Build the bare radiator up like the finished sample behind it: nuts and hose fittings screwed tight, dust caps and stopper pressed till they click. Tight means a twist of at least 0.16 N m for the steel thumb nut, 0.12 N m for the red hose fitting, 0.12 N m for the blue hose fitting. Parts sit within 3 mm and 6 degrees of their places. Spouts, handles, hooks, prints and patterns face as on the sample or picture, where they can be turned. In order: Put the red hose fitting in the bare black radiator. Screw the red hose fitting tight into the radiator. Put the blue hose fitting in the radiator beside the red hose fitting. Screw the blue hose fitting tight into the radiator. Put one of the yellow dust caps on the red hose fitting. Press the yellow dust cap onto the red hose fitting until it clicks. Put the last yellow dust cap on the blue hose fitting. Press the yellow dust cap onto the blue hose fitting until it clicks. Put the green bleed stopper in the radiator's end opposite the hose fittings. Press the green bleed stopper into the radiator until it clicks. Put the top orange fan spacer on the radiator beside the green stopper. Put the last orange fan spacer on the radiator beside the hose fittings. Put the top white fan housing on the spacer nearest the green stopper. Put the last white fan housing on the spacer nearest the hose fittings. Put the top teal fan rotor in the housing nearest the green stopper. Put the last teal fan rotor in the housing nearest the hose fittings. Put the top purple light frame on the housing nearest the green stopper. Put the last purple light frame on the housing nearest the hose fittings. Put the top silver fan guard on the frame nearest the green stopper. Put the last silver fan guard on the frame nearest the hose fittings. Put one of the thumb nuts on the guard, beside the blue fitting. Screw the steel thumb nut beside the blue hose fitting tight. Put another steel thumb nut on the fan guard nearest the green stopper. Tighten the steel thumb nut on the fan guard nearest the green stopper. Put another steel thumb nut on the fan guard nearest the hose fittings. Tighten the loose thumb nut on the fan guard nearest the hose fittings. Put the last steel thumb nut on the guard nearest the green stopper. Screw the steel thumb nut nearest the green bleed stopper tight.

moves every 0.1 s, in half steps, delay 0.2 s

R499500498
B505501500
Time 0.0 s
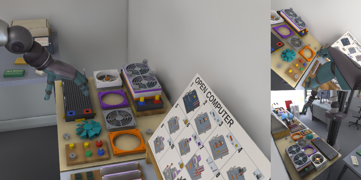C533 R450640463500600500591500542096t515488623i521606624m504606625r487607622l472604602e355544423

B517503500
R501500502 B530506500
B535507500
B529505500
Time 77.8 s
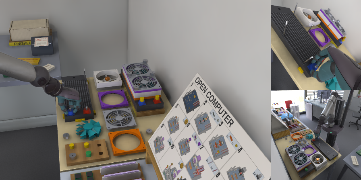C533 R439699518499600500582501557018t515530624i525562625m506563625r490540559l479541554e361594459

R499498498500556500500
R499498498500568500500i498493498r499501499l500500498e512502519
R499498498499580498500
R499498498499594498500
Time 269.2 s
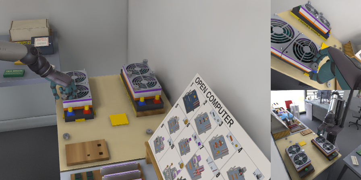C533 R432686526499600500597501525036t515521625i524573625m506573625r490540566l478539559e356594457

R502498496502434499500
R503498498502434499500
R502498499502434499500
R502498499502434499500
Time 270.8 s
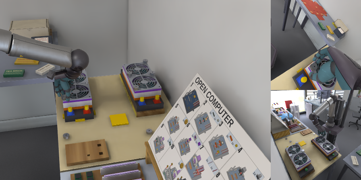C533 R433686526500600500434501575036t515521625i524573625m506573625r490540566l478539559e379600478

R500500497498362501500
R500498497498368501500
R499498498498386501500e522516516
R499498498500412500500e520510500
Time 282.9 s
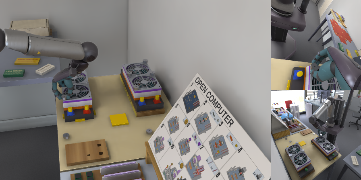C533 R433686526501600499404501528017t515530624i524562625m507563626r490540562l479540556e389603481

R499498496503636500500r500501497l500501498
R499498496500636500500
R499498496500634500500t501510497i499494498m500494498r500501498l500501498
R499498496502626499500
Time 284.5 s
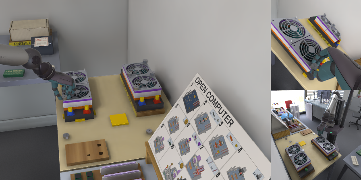C533 R433686525498600500588501548016t515531624i524562625m506562626r490543556l478542551e354594455

R500498497499608498500
R500498497499622498500
R500498497499632498500
R500498497499636498500e568518597
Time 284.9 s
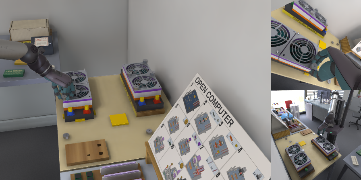C533 R433686525498600500600502500016t515531624i524562625m506562626r490543556l478542551e358594459

R500498497499636498500
R499498498499636498500
R499498498500636500500
R498498497500638500500
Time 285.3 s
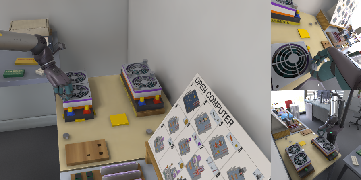C533 R433686526499600501573501432016t515530625i524562625m506562625r490543556l478542551e369596473

R498498497500636500500
R500498497500636500500
R500498497500622503500
R500498497501602502500
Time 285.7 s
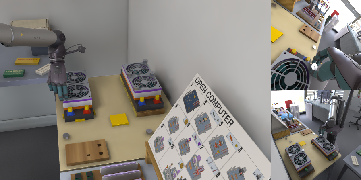C533 R433686526501600501505501400016t514530625i524562625m506561625r490543556l478542551e379602487

R500498497501570502500
R499498498500538500500
hold
Rt502511497
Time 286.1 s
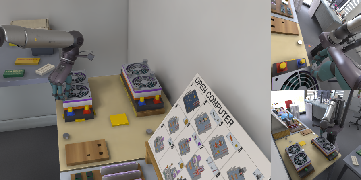C533 R433686526501600500447501415016t514530625i524561625m506562625r490543556l478542551e385606492

hold
hold
Rt501507498i499496499m500496499
R499498498500496500500t500502500i500499500m500499500
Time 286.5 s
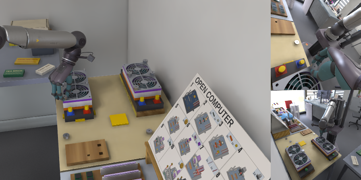C533 R433686526501600500441500419016t514530625i524561625m506562625r490543556l478542551e386607493

R499498498500478500500t500498500i500502500m500501500
R499498498500456500500t500496500i500504500m500504500
R499498498502422499500t500494500i500506500m500507500r500499501l500500501
R500498497500394500500t500492500i500509500m500511499r500498504l501498503
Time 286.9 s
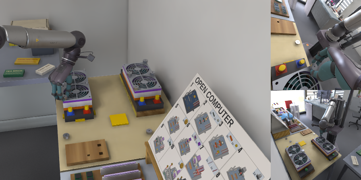C533 R433686526500600500446500416019t515529625i524563626m506563626r490543556l478542551e386607493

R499498498500374500500t500495500m500507499l501497504
R499498498500366500500i500504500r500498506l500499503
R499498498500362500500r500500504l500499502
R499498498500362500500t501500500r500500503l500500502
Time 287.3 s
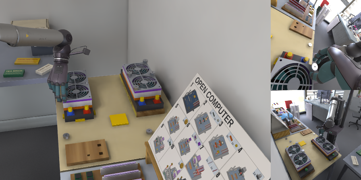C533 R433686526500600501501501400036t514522625i524572625m506573625r490541559l479540554e380603489

R499498498499362498500r500500502
R499498498499362498500r500500502l500500502
R498498497502362499500r500500502
R498498497502364499500r500500502l501500502
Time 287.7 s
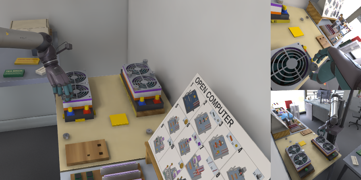C533 R433686526499600501564501423036t515521625i524572625m506573625r490541563l478540556e370597477

R498498497502374499500
R498498497502384499500
R499498498502398499500l500500501
R500496497502412499500
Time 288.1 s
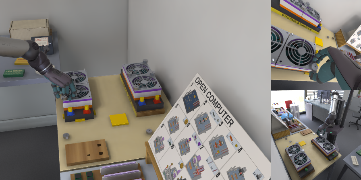C533 R433686526498600500600502498036t515521625i524572625m506573625r490541566l479540558e360594461

R502496496502422499500
R502496496502430499500
R502498496502432499500
R503498498502432499500
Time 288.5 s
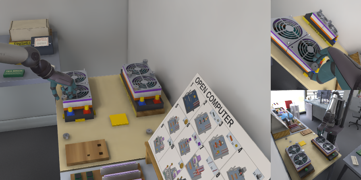C533 R432686526498600499588502547036t515521625i524572625m506573625r490541566l478540559e354594455

R502498499502432499500
R502498499502432499500
R500498500502430499500
R500498500502416499500
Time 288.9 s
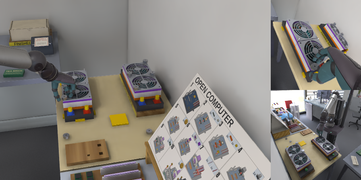C533 R433686525499600499565502576036t515521625i524572625m506573625r490541566l478540559e355594455

R500498500502404499500
R500498500502388499500
R500498500503376500500
R502498499503366500500
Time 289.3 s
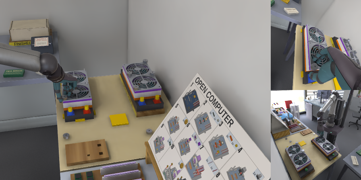C533 R433686525499600498523502597036t515521625i524572625m506573625r490541566l478540559e360594460

R502500499501362502500
R500500497501362502500
R498500497501362502500
R498500497501362502500
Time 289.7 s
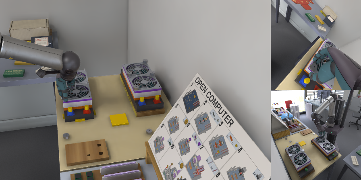C533 R433686526501600499451501587036t515521625i524572625m506573625r490541566l478540559e374597471

R499500496498362501500
R500500497498362501500
R500498497498362501500
R499498498500374500500
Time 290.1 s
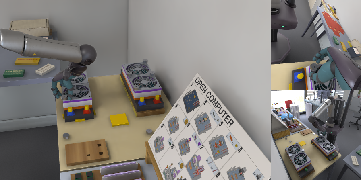C533 R433686526501600500404501528036t515521625i524572625m506573625r490541566l478540559e388603479

R499498498500394500500e509514534
R499498498499426498500
hold
hold
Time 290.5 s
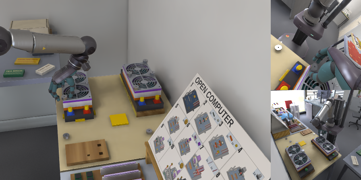C533 R433686526501600501408501461036t515521625i524572625m506573625r490541566l478540559e393607486

R500500497500496500500
hold
R499498498
Rt500508500i499492500m501494500
Rt500513500i499487500m501489500
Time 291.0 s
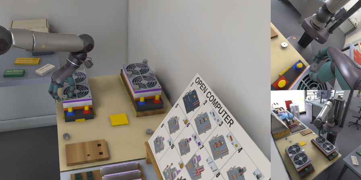C533 R433686526501600500413501450036t515521625i524572625m506573625r490541566l478540559e392607487

R499498498500502500500t500513500i500487500m500489500
R500500497498506501500t500505500i500494500m500490500
R499500496498514501500t500502499i500497499m499500500
R500500497500532503500t501511496i499494497m500498498r500500499
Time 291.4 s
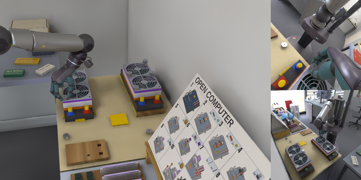C533 R433686526501600500413501451019t515529626i524563626m506563625r490541566l478540559e392607487

R500500497501556502500t502519494i498491497m499495497r500500497l500500498
R500500497501588502500t503524492i498489496m500491496l501500497
R498498497500612500500t503522493r500500497
R498498497500628500500t503518494i498490497m500492497r500500497l501501498
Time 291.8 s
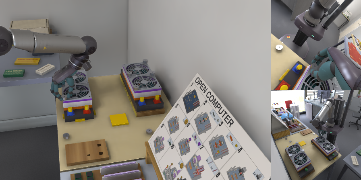C533 R433686526500600500405500469017t514531624i524562626m506563625r490541564l478540558e393607487

R497498500500634500500t503516495i498491497m499493497l501500498e450468455
R499498498502636499500t503519494m499492497r500500497l500500498
R499498498502636499500t503521493i498490497m500491497l500500498
R499498498502636499500t503522493i498489497r500501497l500500498
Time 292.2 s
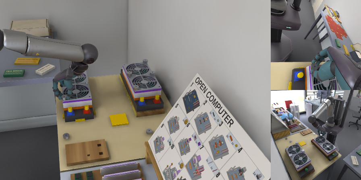C533 R433686526500600499408500539016t514531625i524561625m506563625r490541561l479540555e390603480

R499498498503636500500l500501498
R499498498502636499500m499491496r500501498l500501498
R499498498502634499500
R499498498502626499500r499501498l500501499
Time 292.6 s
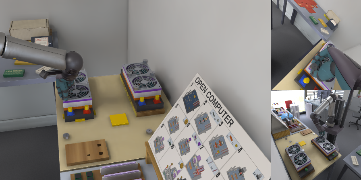C533 R433686526500600500461500592016t514530625i524561626m507562625r490541558l479541553e376598471

R499498498502616499500
R499498498502602499500
R499498498500586497500
R500498500500574497500
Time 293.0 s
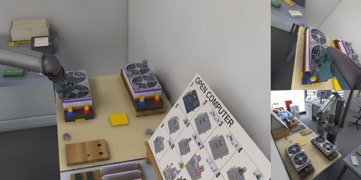C533 R433686525499600500523501597016t514531625i524561626m506563625r490542556l478542551e361594461

R500498500500566497500
R500498500500564500500t505521493i498489496r500501500
R500498500500564500500
R500498500500566500500
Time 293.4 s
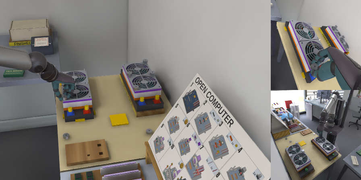C533 R433686525500600500567500574016t514531625i524561626m506563625r490542556l478542551e354594455

R500498500502566499500
R500498500502570499500
R500498500500580500500
R502498499500592500500
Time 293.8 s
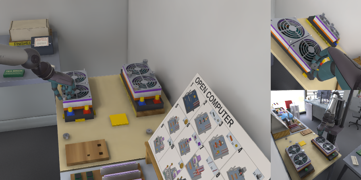C533 R433686526500600500589500545016t515531625i524561626m506563625r490543556l478542551e353594455

R502498499499606498500
R502498499499620498500
R502498499499630498500
R502498499499636498500
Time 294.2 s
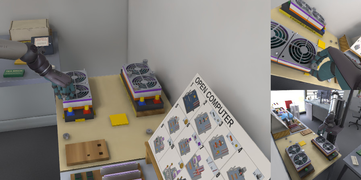C533 R433686526499600500600501495016t515531625i524561626m506563625r490543556l478542551e358594458

R500498497499638498500
R500498497498638501500
R500498497498638501500e565536599
R499498498498638501500
